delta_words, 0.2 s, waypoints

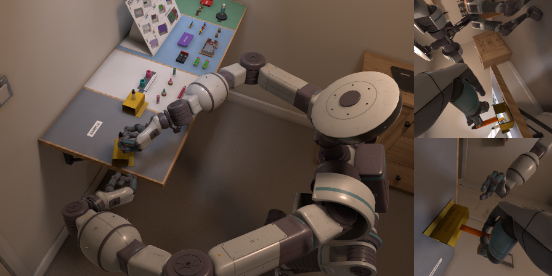R -176 1103 855, -93 33 18, -19 1 -98, 0, tips 24 43 133, 27 72 135, 9 55 79. L -141 1151 714, -4 29 96, -100 3 -5, 7, tips 21 -39 153, 24 -78 154, 9 -54 93. Base. Camera 1222, 11 77 63, 99 -15 0

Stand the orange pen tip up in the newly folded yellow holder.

R down 5 close 1t501505498i501494497m500500500 L right 0 open 1t500500500m500500500 B500500500
